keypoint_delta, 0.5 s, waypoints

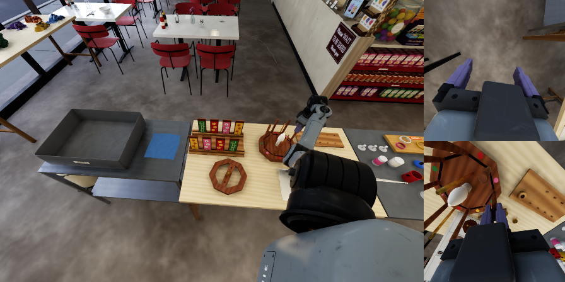R 515 736 600, 0 100 0, 80 0 59, 12. L -175 731 -178, -17 98 7, 41 0 91, 94. Base. Head -66 55. Camera 900, 0 82 57, 100 0 0

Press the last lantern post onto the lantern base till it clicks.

R500498501486500488514500509 L500501500500499500500499500 B500500500
